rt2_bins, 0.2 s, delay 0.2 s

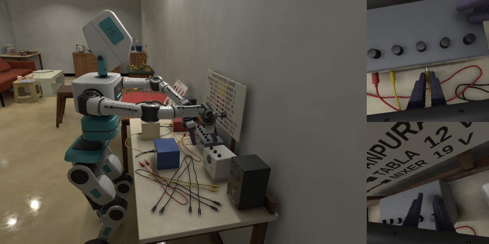R 717 -88 125, 36 47 -80, -18 -81 -56, 25. L 599 -16 50, 27 4 -96, 15 -99 0, 11. Base. Camera 412 -1309 696, 8 93 -36, 100 -7 4

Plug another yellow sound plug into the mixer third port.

0 128 128 128 128 128 128 202 128 128 128 129 128 129 254 128 128 128
